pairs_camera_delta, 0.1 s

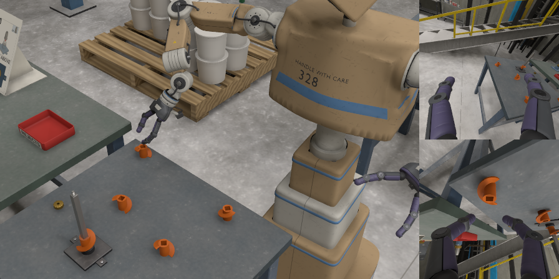R -230 -16 1708, -59 74 31, 35 59 -73, 50, tips 0 -34 146, 0 33 146. L 399 156 1168, -85 51 -15, -53 -76 37, 126, tips 0 75 146, 0 -74 147. Base. Camera 1162, -1 -77 -63

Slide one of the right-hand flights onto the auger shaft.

R: position x=+1 y=+14 z=+12 rotation rx=+0.4 ry=+0.3 rz=+0.1 grip=-2 thumb thumb_x=+0 thumb_y=+3 thumb_z=+0 index index_x=+0 index_y=-4 index_z=+0 | L: position x=+0 y=+0 z=+0
